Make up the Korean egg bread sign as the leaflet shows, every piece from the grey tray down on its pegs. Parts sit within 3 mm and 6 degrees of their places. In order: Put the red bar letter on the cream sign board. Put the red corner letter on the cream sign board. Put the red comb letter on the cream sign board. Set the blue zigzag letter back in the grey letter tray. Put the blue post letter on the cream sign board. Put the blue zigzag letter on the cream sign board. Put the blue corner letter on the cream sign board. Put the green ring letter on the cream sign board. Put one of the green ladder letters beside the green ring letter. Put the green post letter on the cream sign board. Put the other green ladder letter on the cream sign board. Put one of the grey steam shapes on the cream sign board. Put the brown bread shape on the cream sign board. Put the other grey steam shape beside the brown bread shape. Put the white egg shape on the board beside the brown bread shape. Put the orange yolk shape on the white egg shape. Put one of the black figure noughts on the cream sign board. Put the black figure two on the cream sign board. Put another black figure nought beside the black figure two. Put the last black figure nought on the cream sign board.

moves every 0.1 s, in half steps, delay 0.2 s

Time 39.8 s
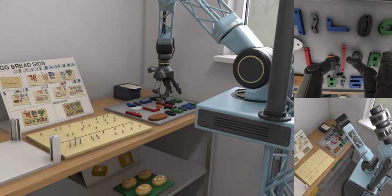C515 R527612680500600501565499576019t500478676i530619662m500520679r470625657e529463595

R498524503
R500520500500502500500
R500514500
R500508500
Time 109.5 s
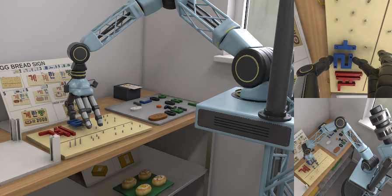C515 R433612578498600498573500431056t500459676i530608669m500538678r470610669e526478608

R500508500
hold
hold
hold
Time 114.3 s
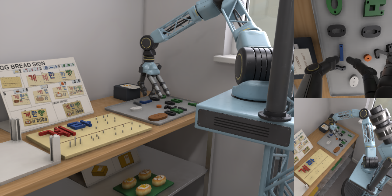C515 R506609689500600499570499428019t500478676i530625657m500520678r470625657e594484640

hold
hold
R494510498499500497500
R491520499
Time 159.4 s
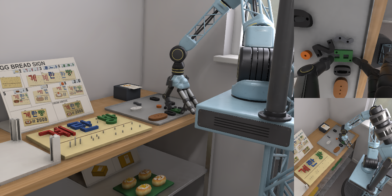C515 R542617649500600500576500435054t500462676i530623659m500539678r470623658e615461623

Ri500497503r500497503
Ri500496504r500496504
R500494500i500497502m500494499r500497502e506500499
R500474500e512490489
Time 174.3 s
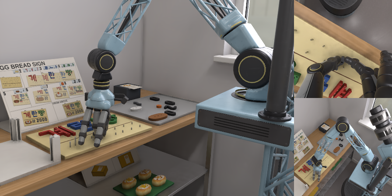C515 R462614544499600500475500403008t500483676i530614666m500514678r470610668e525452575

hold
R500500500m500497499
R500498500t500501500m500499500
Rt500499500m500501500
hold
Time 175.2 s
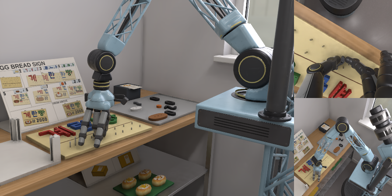C515 R462614544499600500475500403011t500481676i530614666m500516679r470610668e525452574

R521452529500488500500t500491499i500507494m500510499r500509493
R540456557500478500500t500489499i500508493m500511499r500510492
R558472582500470500500t500488500i500507494m500511500r500509493e571466525
R569486594500466497500t500488500i500505496m500511500r500506495e567470522
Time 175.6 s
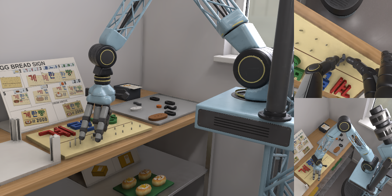C515 R464606547499600501480500402024t500475676i530618663m500523678r470616664e534447577

R571496598499464497500t500488500i500503497m500512500r500504497
R570498600501464498500t500488500m500512500
R570500600500464500500i500501499r500501499
R569500597501464498500
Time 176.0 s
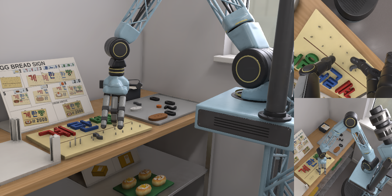C515 R477603565499600500504500400052t500462676i530624658m500536678r470624657e548442584

R571500598501464498500
R571500598501464498500r500502498
R570500595500464500500
R569502597501464498500r500503497
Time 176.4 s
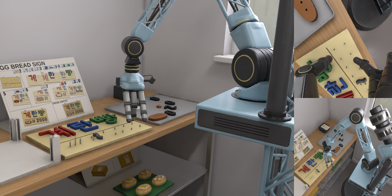C515 R491603585499600500529500404064t500455676i530625657m500542678r470623659e563442594

R570502600501464498500
R569502597501466498500
R570504595500466500500e583518545
R563512585500468500500e571524545
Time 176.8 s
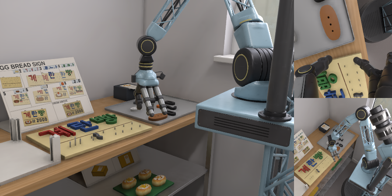C515 R505604604499600500553500415064t500455676i530625657m500543678r470622659e579444603

R552520573501474498500e553526539
R536526547501482498500e525522530
R519528525501490498500
R508524510
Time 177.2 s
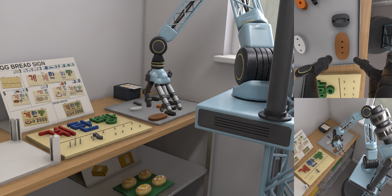C515 R517606620500600500569500428064t500455676i530625657m500543678r470622659e591449611

hold
hold
hold
hold
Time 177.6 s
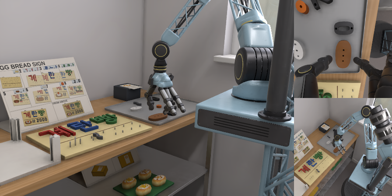C515 R519610622500600500571500430064t500455676i530625657m500543678r470622659e590450613

R498510499
R499520497
R499528497
R500528500
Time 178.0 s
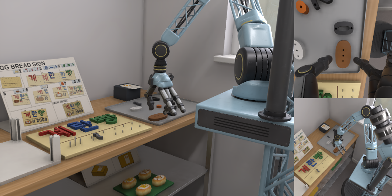C515 R519611622500600500571500430064t500455676i530625657m500543678r470622659e589451614

R502524501
R500518500
hold
hold
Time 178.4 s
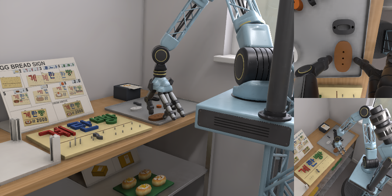C515 R519617622500600500571500430064t500455676i530625657m500543678r470622659e586454616

R500504500498500499500t500502500m500499500r500502498
Rt500505500m500495500
hold
R501504498499500497500t500505500m500495500r500503497
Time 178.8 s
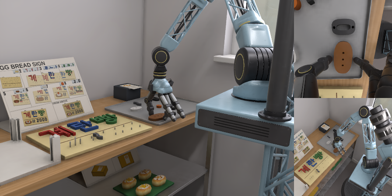C515 R519617622500600499571499430064t500455676i530625657m500542678r470622660e586454617

Rt500505500m500495500
Rt500505500
R501504498t500505500m500500501
Rt500503499i500499501m500497499r500503497
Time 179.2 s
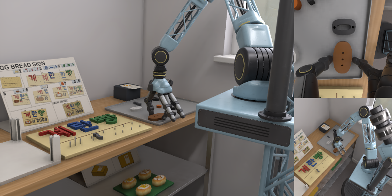C515 R519617622501600500571499430056t500457676i530625657m500537678r470621660e586454616

Rt500505499i500493506m500493499r500499500
R501502498r500497503
R501484498i500493506r500496503
R499464494i500492506r500497502
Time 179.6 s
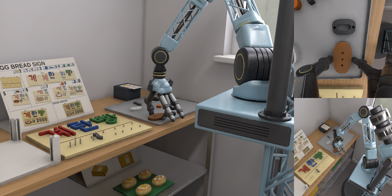C515 R519617622501600500571499430054t500458676i530620661m500535678r470617664e586454617

R488438482i500492506r500497502
R472430463t500505499i500493505r500495504
R445442435i500494504r500494504
R425464411r500496503
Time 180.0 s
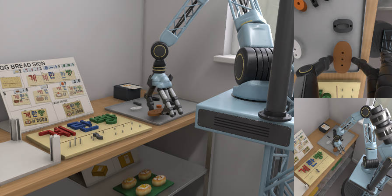C515 R516607619501600499571499430054t500458676i530612667m500536678r470613666e588448610

R413484398i500496502r500499500
R411494394499498502500i500497502m500493498r500499500
R412498392i500497502e419508483
R412500392i500497502r500496502e419510480
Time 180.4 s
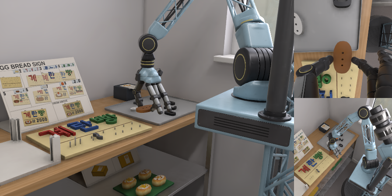C515 R500602600501600500571499430054t500459676i530606671m500536678r470609669e575445604

R412500392i500498501r500495503e416512478
R413500393e415514472
R413500393e414516470
R413500393501500503500e414520467
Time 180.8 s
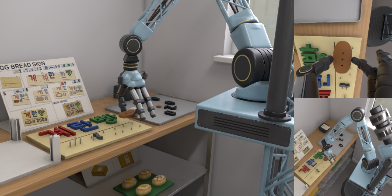C515 R483602579501600499571499430054t500459676i530604672m500536678r470604672e558448599

R412500392i500499500r500499500e415522465
R413498393e414524462
R413500393499498502500
R412498395
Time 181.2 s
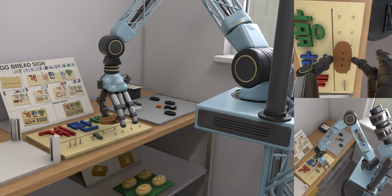C515 R465602557501600500571500430054t500459676i530603672m500536678r470602672e540452592

R417500399
R423500408
R436502421
R450504436
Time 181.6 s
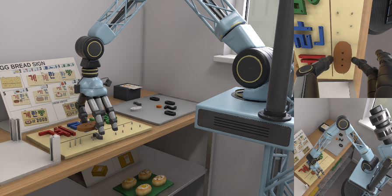C515 R448602537500600500572499430054t500459676i530603672m500536678r470602672e524458583

R465508456
R479510474
R491508489
hold
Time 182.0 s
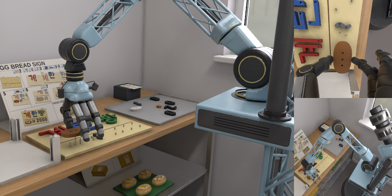C515 R440604527500600500572499431054t500459676i530603672m500536678r470602672e516463578

hold
hold
hold
R503502499502498501500
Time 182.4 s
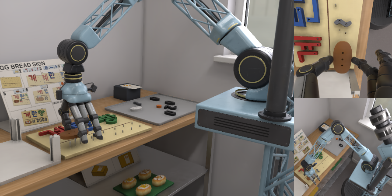C515 R440604527500600500572500431054t500459676i530603672m500536678r470602672e515463578

R507506497
R507510497
R503512499
R502512501
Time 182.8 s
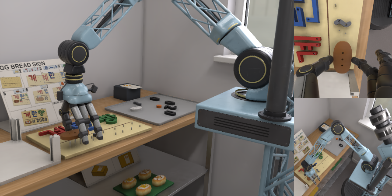C515 R441605526499600500572501431054t500459676i530603672m500536678r470602672e515463577

R500512500
R500512500
R500514500
R500514500
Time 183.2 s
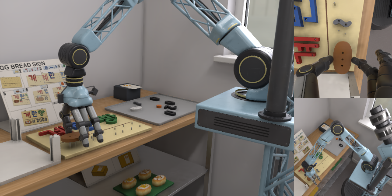C515 R441608526499600500573501431054t500459676i530603672m500536678r470602672e514464577

R502514501
R502512501
R502512501
R500512500
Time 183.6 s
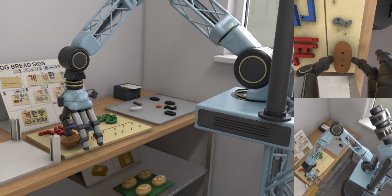C515 R441610526500600500573500431054t500459676i530603672m500536678r470602672e513466577

R500514500
R500512500
R502510501
R502506501
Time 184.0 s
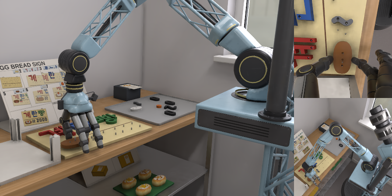C515 R441613526499600500573501431054t500459676i530603672m500536678r470602672e511467577

hold
hold
hold
R500498500501498498500t500502500m500496500
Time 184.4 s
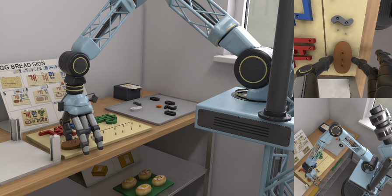C515 R441614526499600500573501431054t500459676i530603672m500536678r470602672e511467577

Rt500501500m500500501
R500498500500500500500t500499500m500501500
hold
Rt500498500m500501499
R500496500
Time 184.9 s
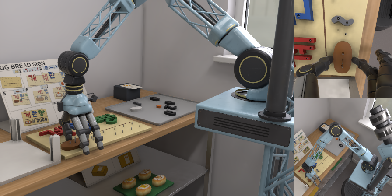C515 R441614526500600500573500431056t500458676i530603672m500537678r470602672e511467577

R502480501t500496500m500503500
R503462507t500497500i500503499m500504500r500503499
R511452530t500498500i500512493m500504500r500512493e536474522
R519454560500498500500i500515490m500503500r500515490e550472540
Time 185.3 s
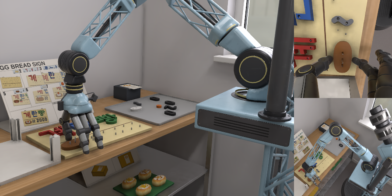C515 R441611527500600500573500431060t500456676i530603672m500539678r470603672e513465577

R531468595i500514490r500515489e560476554
R539480615500498500500i500511491r500511491
R543494625501496498500i500507494r500507494
R543496627r500504497
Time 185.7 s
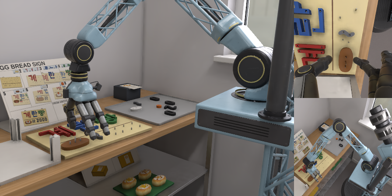C515 R446603543499600501574501432064t500455676i530620661m500542678r470620661e524460586

R543500627499498497500i500502498r500502498
R543500627498498499500r500501499
R543500627500496500500i500501499
R543500627e566502556
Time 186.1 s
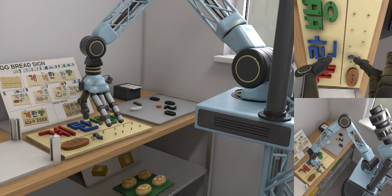C515 R454603565500600500575500434064t500455676i530624658m500542678r470624658e538458598

R543498627501498498500
R543500627501498498500
R543500627
R544500626500496500500
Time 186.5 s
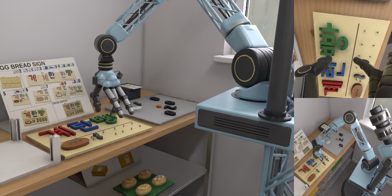C515 R463603591500600500577500436064t500455676i530624657m500542678r470624657e551459609

R545498628
R543498627
R541498626503498500500e556522542
R544500626503496499500e555526540
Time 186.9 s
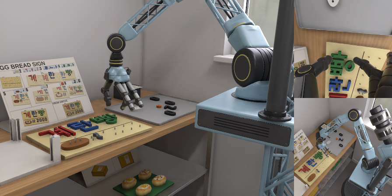C515 R471602616500600500578500438064t500455676i530624657m500542678r470624657e563461618

R543500627
R544498626500498500500
R543500625500498500500
R544500626500496500500
